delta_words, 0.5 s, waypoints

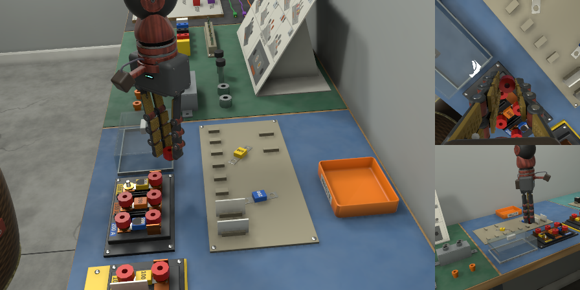R -108 488 700, 0 100 0, 82 0 -58, 23. Camera 583, -2 57 82, 100 4 0

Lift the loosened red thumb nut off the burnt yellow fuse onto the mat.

R right 30 down 32 away 10 cw 41 close 5
